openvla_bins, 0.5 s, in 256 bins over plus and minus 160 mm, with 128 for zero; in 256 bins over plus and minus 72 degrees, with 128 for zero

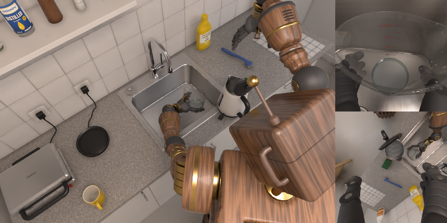R 356 -286 1043, 8 52 85, -99 -9 14, 126, tips 0 -75 145, 23 74 147, 0 74 147, -23 74 147. L 175 -58 1584, 73 -23 64, 61 65 -46, 118, tips 0 71 144, 23 -65 147, 0 -65 146, -23 -63 146. Camera 2133, -8 -52 -85

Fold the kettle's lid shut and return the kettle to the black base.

127 129 128 128 128 128 255 128 128 128 128 128 128 128 128 128 128 128 128 127 129 128 128 128 128 249 128 125 128 128 128 128 128 128 128 128 128 128
